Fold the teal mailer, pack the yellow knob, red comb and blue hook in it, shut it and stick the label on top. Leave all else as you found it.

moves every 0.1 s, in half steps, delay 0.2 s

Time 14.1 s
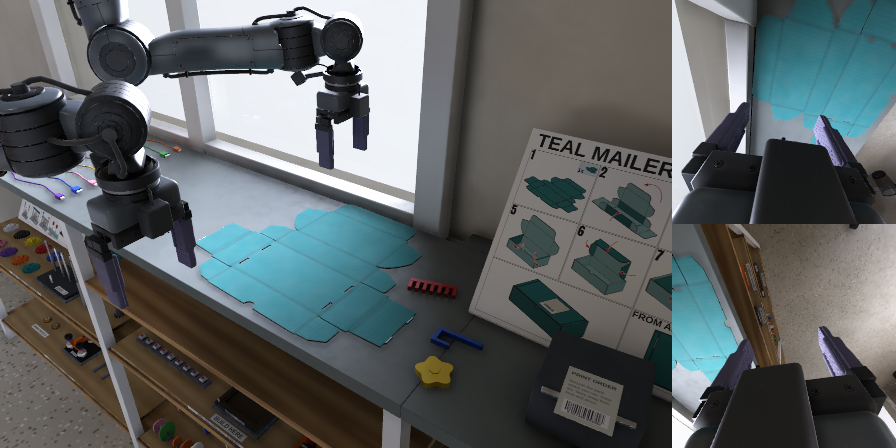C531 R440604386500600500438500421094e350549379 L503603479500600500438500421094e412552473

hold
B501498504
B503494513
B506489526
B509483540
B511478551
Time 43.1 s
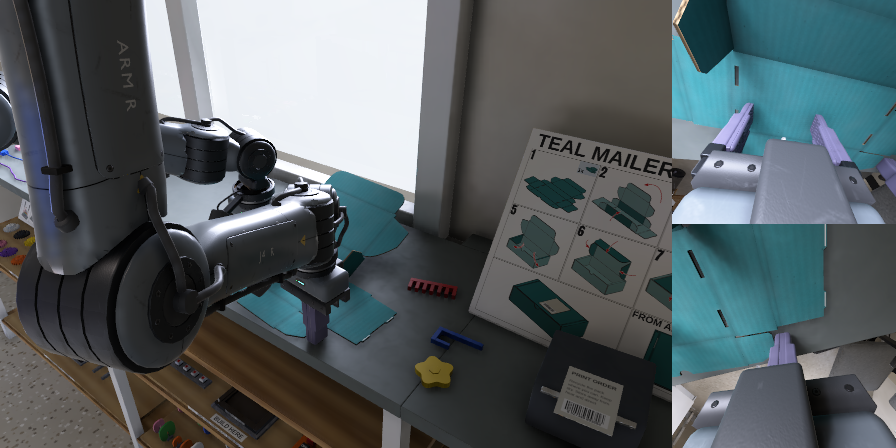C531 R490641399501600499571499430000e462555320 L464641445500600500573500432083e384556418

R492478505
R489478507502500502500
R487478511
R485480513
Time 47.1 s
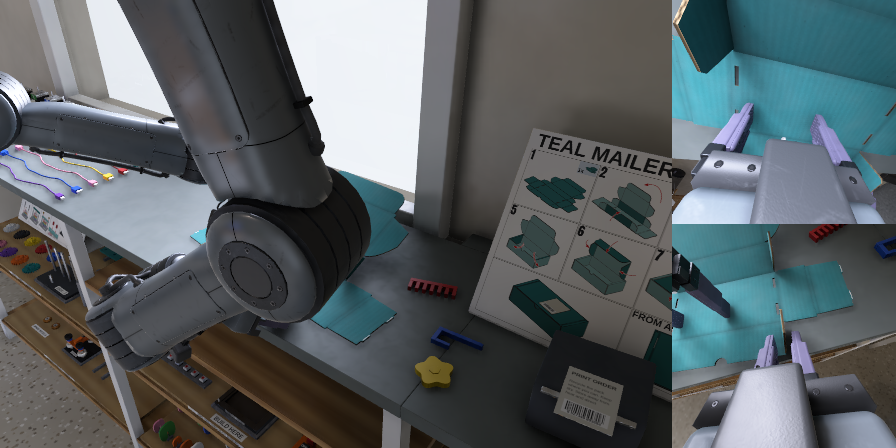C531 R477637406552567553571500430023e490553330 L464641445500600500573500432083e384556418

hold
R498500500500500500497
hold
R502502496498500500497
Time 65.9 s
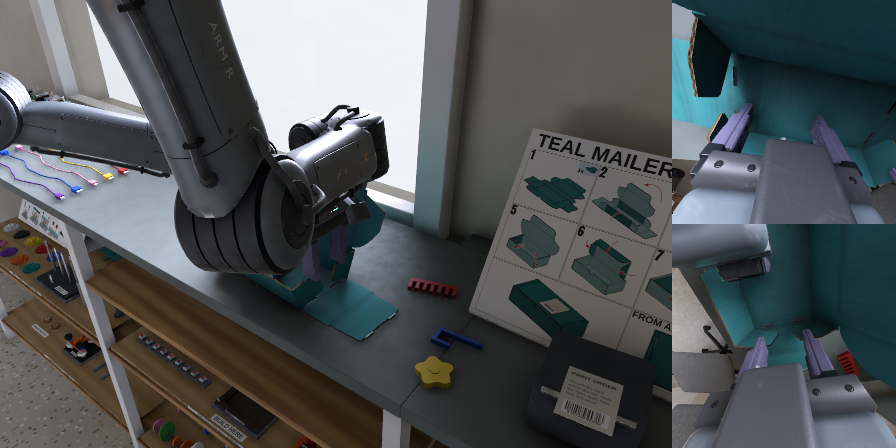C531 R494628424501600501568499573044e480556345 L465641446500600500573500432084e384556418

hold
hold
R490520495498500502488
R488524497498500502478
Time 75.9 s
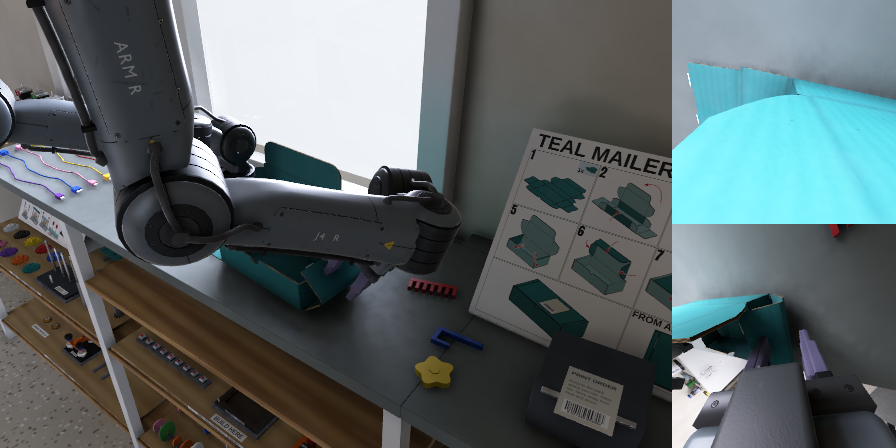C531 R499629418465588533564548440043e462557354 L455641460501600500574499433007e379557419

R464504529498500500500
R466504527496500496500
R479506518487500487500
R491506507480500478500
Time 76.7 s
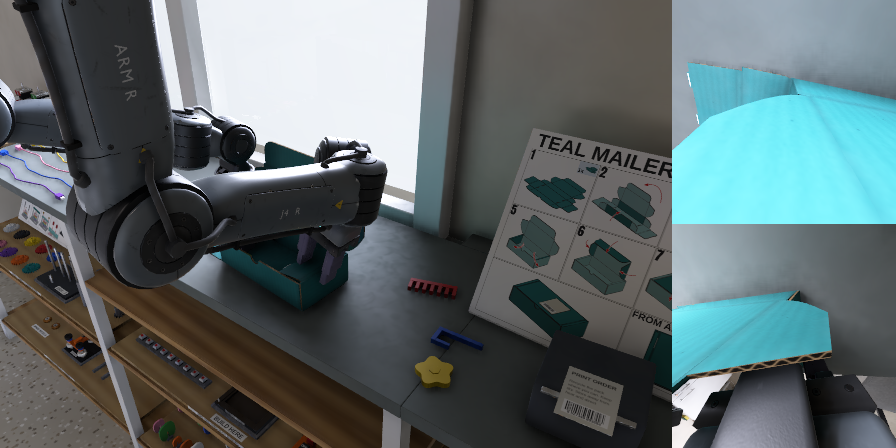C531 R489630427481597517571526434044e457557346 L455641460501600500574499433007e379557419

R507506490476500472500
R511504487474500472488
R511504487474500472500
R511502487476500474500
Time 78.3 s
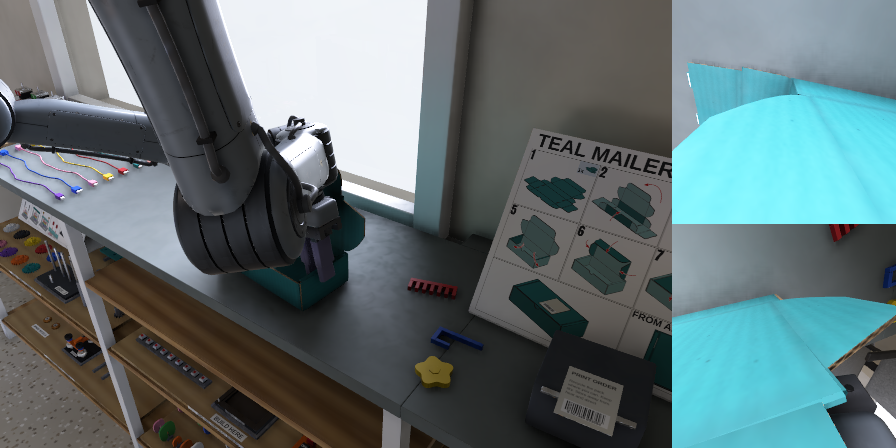C531 R492632424517597485571478434019e479556346 L455641460501600500574499433007e379557419

R500502496519498519500
R500504496519498519500
R498512494511500511500
R497520492
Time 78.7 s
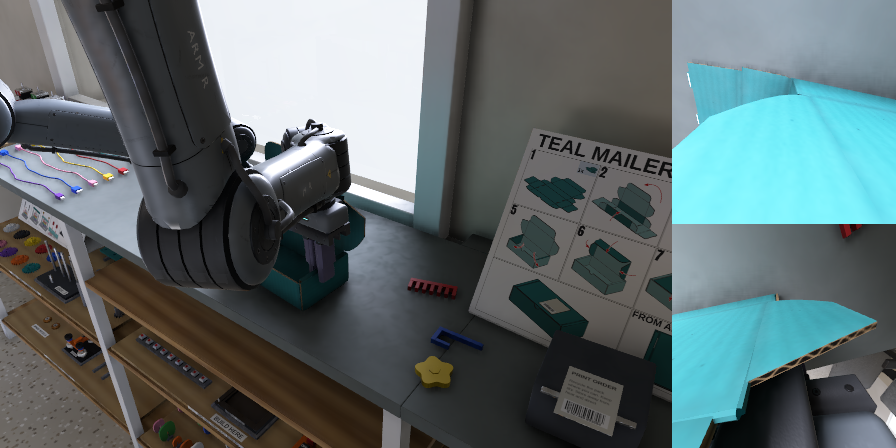C531 R492631424503600497573496432009e473557341 L455641460501600500574499433007e379557419

R497522490
hold
hold
R497522492498498502506
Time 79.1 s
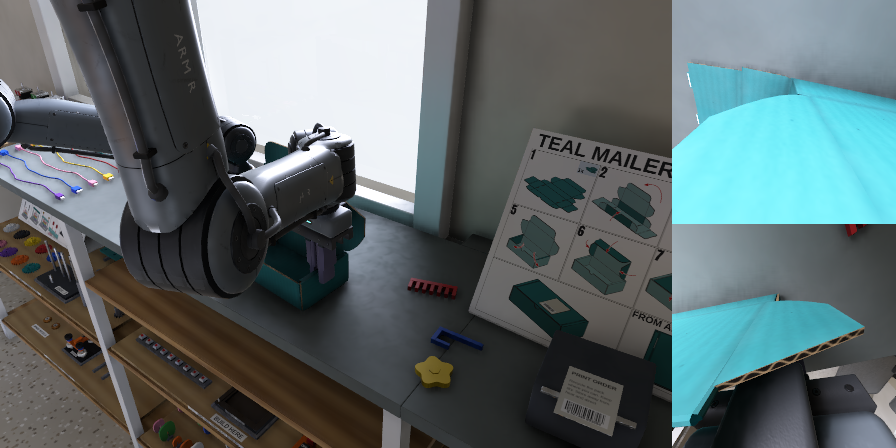C531 R492632424501600500573500432009e471557340 L455641460501600500574499433007e379557419

R498526494
R498528494
R497524492500498500506
R497518492
R497518492502500504500
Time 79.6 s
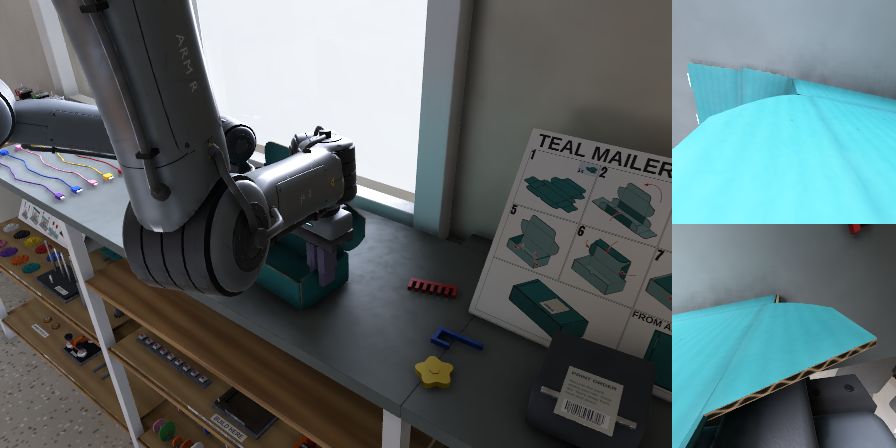C531 R492633424501600500573499432010e471557341 L455641460501600500574499433007e379557419

R494516494509500513500
R494518494515500517500
R495522492511500513506
R495526490506500506506
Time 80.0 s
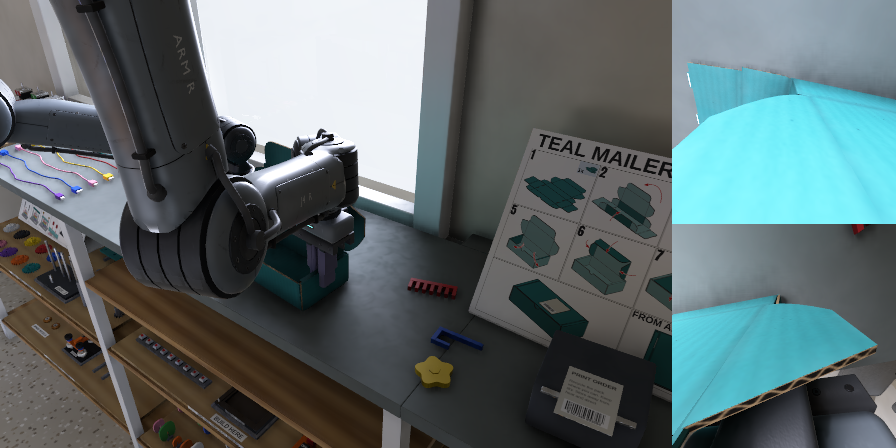C531 R492634424498600503573504432010e469557340 L455641460501600500574499433007e379557419

R495526488502498504506
R495526488500498504506
hold
R495524488498500502506
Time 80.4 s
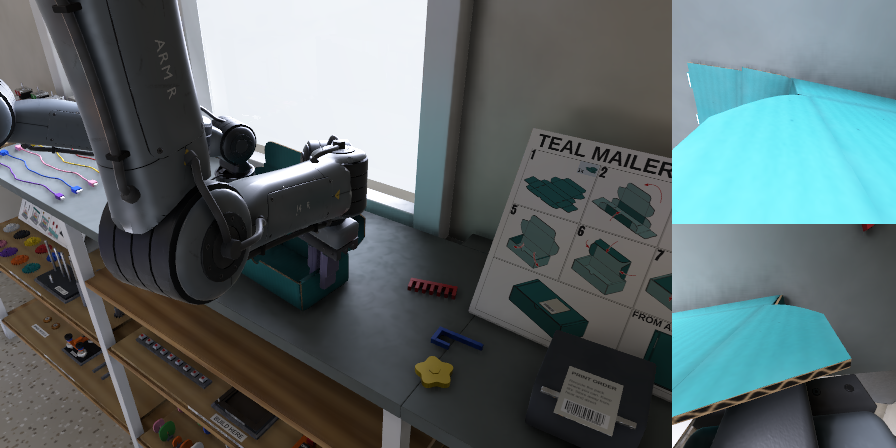C531 R492634424492599509573512433013e466558340 L455641460501600500574499433007e379557419

hold
hold
R495522488500500502492 L492520495500500502517
hold
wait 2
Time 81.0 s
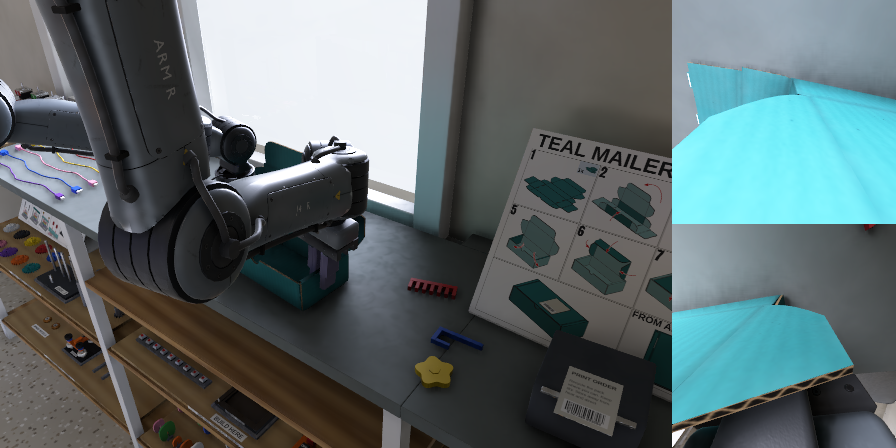C531 R492634424492599509573512433013e466558340 L455641460501600500574500433007e379557419

hold
hold
R497520488494500498500 L488508505
R499516490485500487500 L495488512
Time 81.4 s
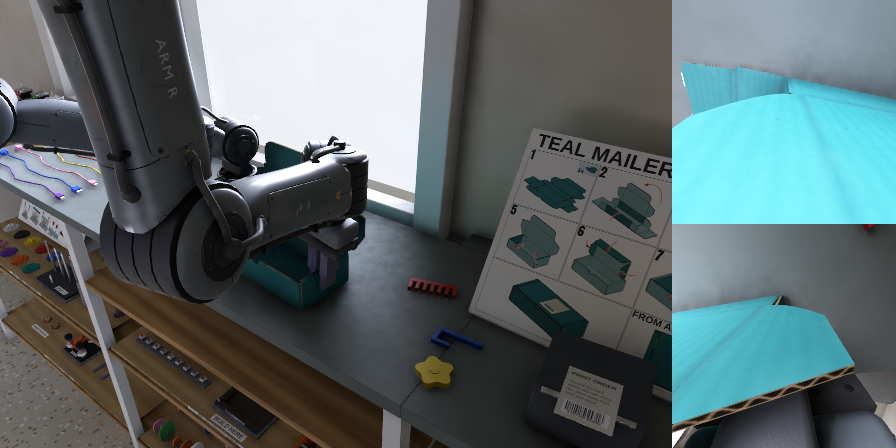C531 R492634424492599508573511432013e466558340 L456641459501600499574499433023e380557419

R499514490485498485500 L499464514
R497514492491498491500 L502438504
L481440507500500500505
L458452523
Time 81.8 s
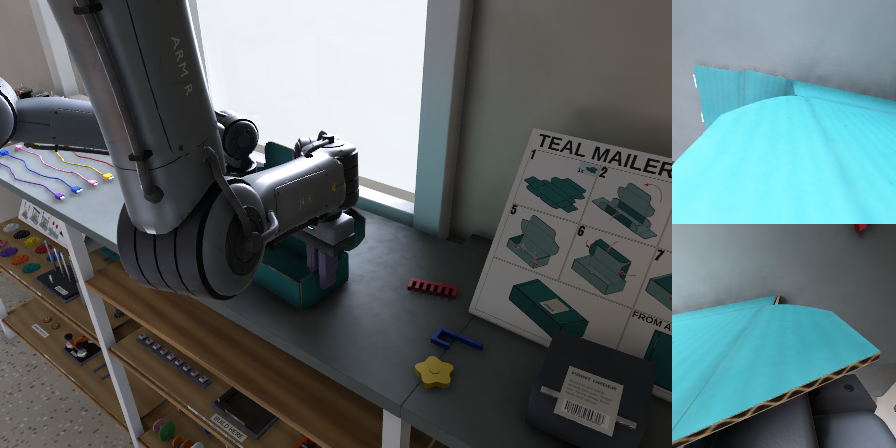C531 R492634424498600502573503432012e471558340 L455639461500600500574500433024e379557420

L441470544500500500512
L429492559
L425506566500502500507
L423514564
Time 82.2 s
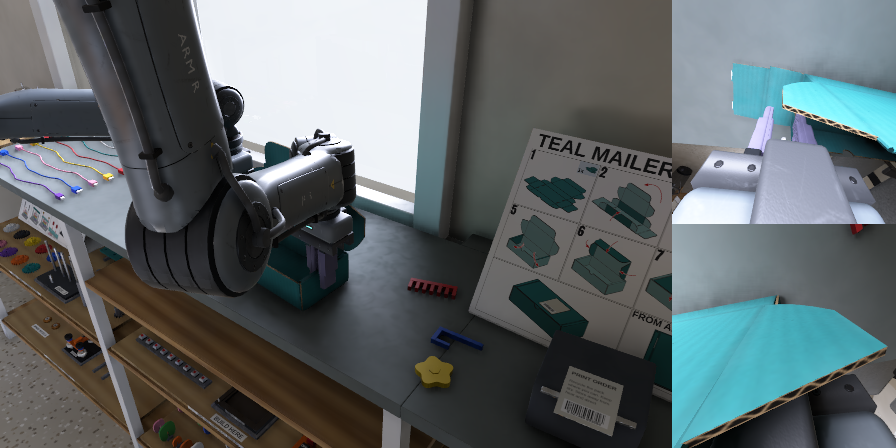C531 R493634424501600500573500432012e471557340 L448626467500600500574500433036e372558420

L431524559500502500500
L444542550500506502500
L459548537500508502500
L470542526500506500500
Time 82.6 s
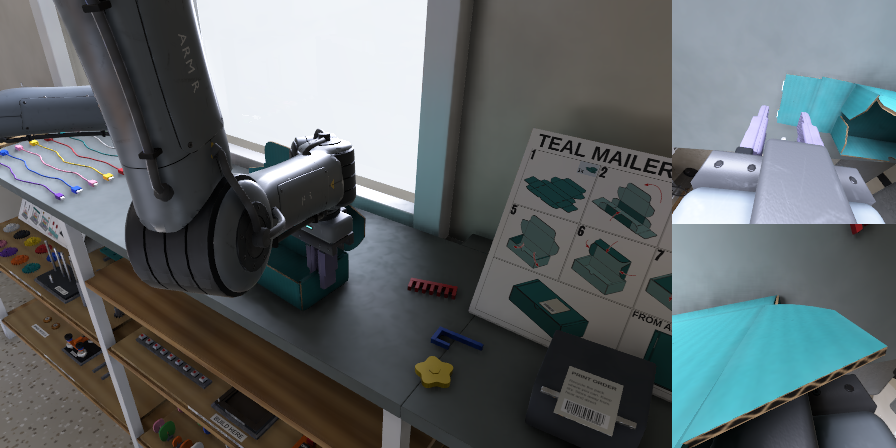C531 R493634424501600500573500432012e472557340 L432629481501600500573499432043e369558418

L483528513500504500500
L492514503
hold
hold
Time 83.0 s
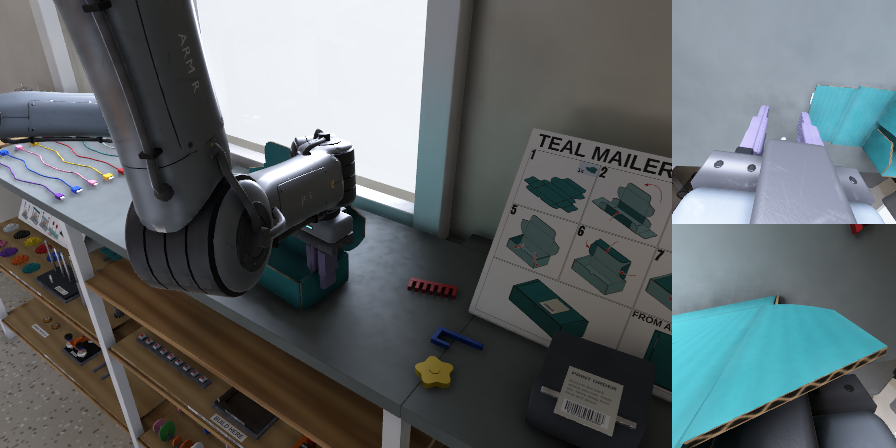C531 R493634424501600500573500432012e471557340 L426637488500600499570499428043e370558420

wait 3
L498500496
hold
L496502498
hold
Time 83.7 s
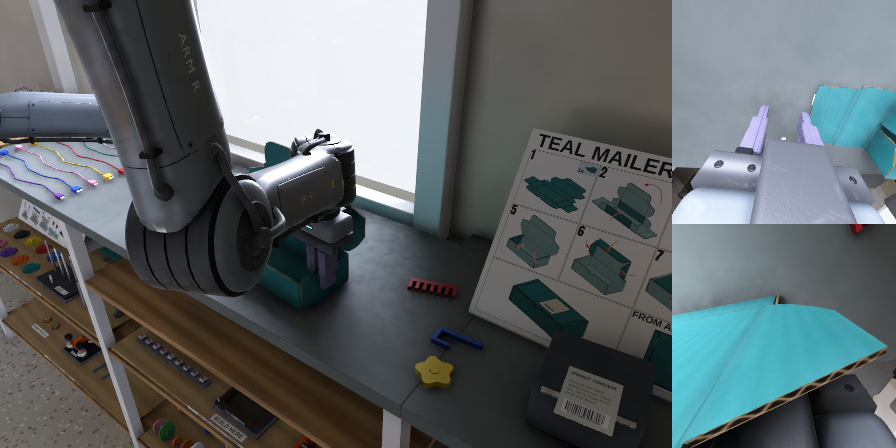C531 R493634424501600500573500432012e471557340 L426637488500600500570500428043e370558421

hold
hold
Le492500505
Le485500513
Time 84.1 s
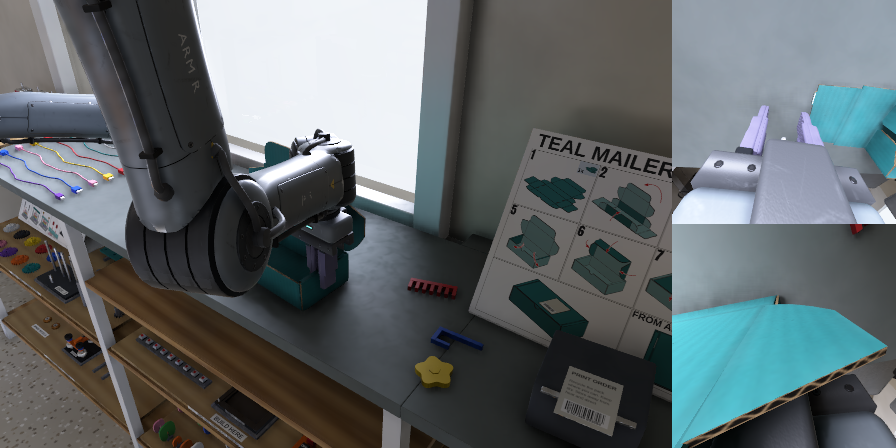C531 R493634424501600500573500432012e472557340 L426638487500600499570500428043e370558420

Le483500517
Le485498519
Le486498521
Le486498523
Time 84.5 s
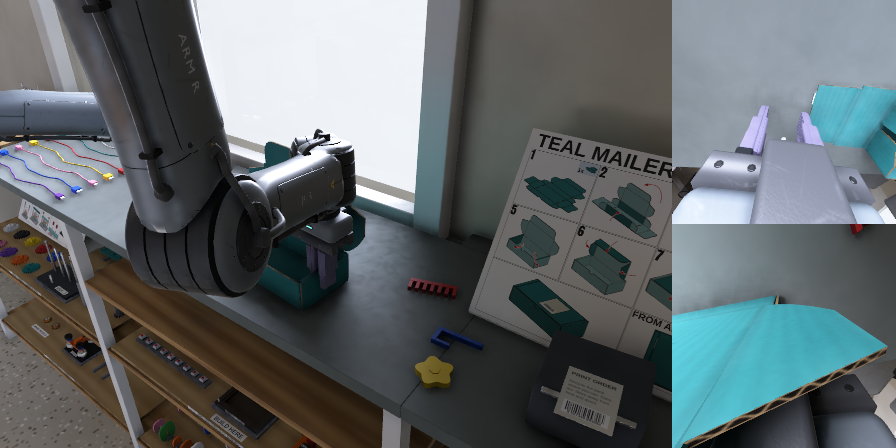C531 R493634424501600500573500432012e471557340 L426638487500600500570500428043e367558423

Le488498527
L500506500e490496527
L502522498500502500500e492496523
L504528494e497498518
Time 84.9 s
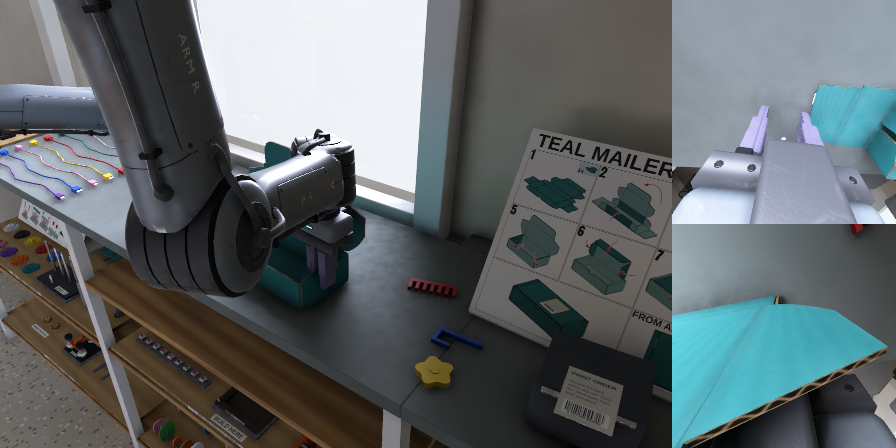C531 R493634424501600500573500432012e471557340 L426638488500600500570500428043e364557428

L509516491
L511502491504500496500
L507496492513500487500
L500492494520500479503
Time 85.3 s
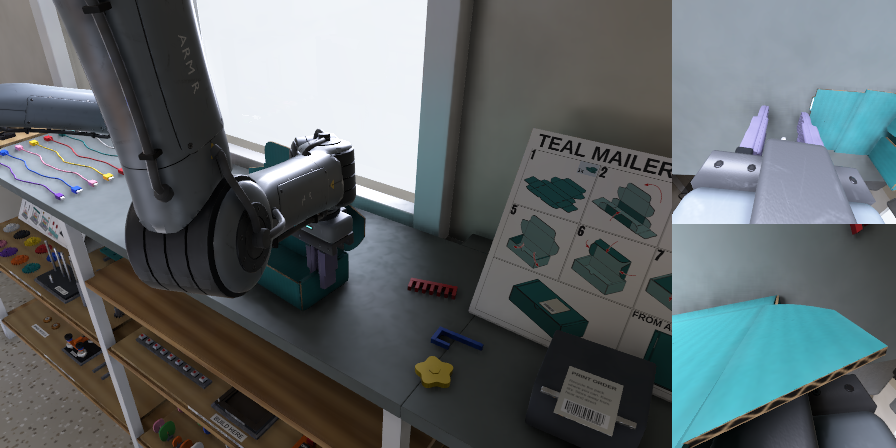C531 R493634424501600500573500432012e471557340 L428641487500600500569500428043e364557432

L500488494520500477500
L503486492513496481500
L503486490501486484500
L503486486489482485500
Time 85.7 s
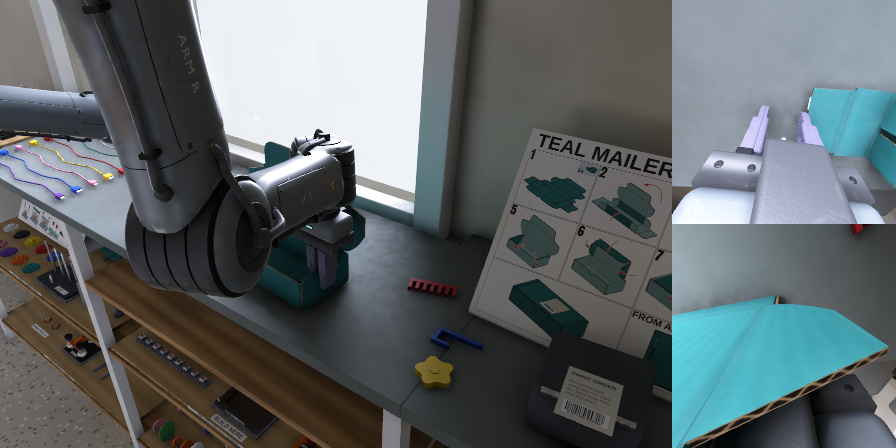C531 R493634424501600500573499432012e471557340 L428639486514598514570500428043e353556430

L507486485475492486500
L511488481469502488500
L518490479473506490500
L520496477479506492500
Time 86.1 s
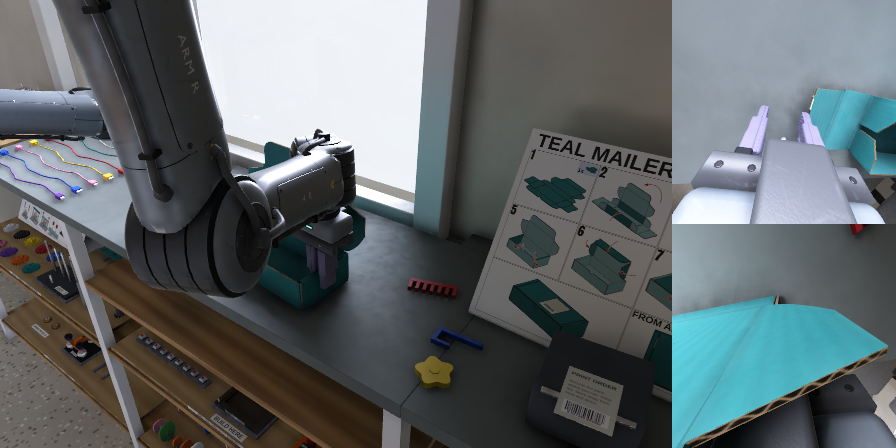C531 R493634424501600500573499432012e472557340 L428636485522597504575485435044e355557423

L520498475480508494500
L522498472476508494500
L529494466471506492500
L537490461471506490500
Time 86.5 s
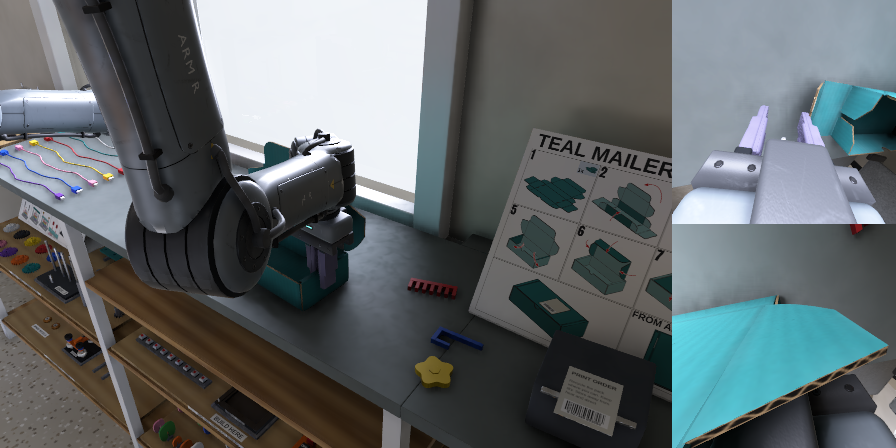C531 R493634424501600500573499432012e472557340 L432634481527595487570471435044e369558422

L539486457479504488500
L539484457487502491500
L537486457492500493500
L535488461e512498479
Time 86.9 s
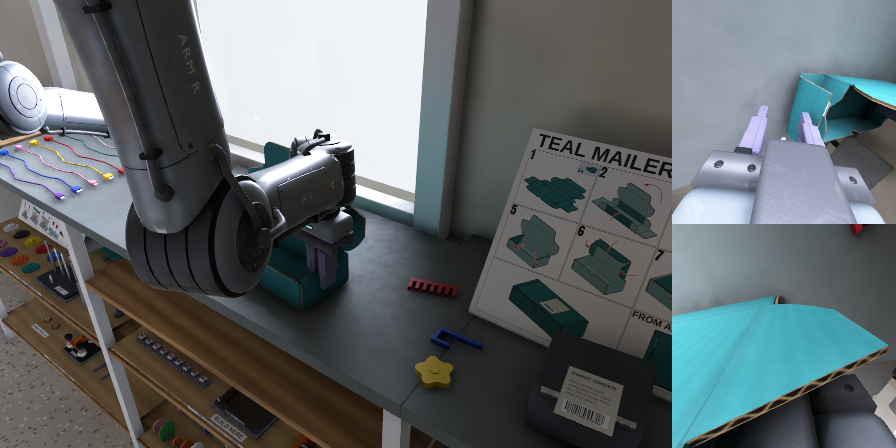C531 R493634424501600500573499432012e472557340 L440632473534589470565455439044e384556425

L535490461e497500484
L535494463e493500485
L535500463e493502487
L533504464e491502489
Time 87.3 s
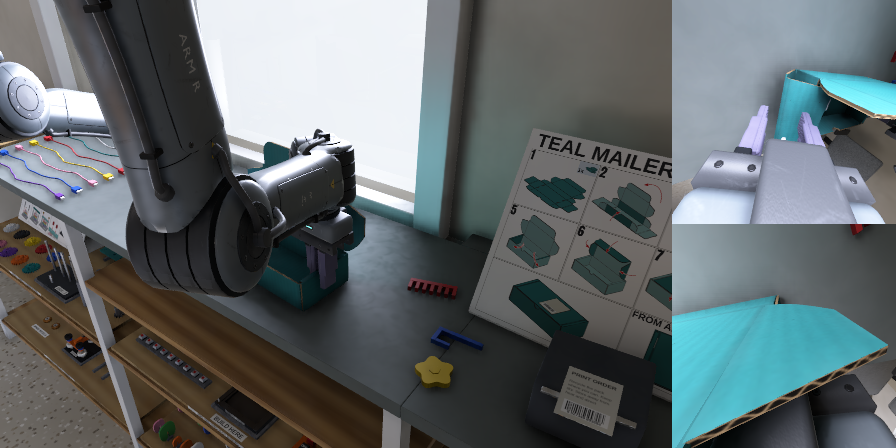C531 R493634424501600500573499432012e472557340 L448629465535588468564452440045e387555420

L533504466
L526504472506500506500
L515506483517500517500
L505506492522500524500
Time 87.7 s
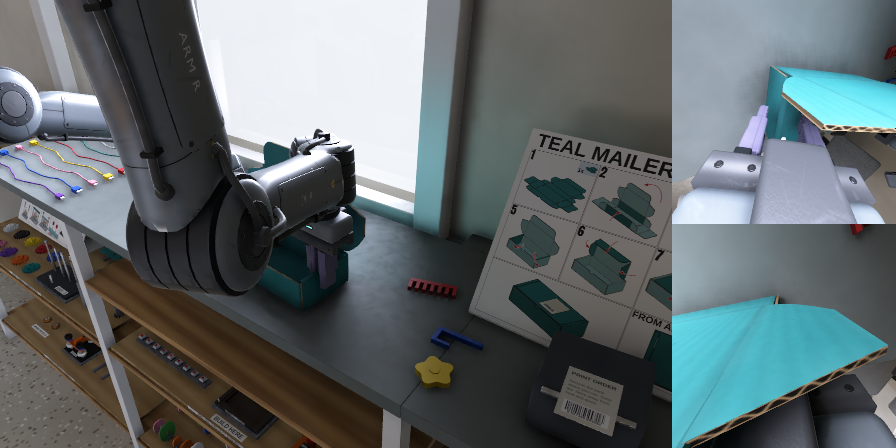C531 R493634424501600500573499432012e472557340 L455629458535588468565453440045e386556418

L500508498524500526500
L498510500526500528500
L496510500526500528500
L494508502526500528491
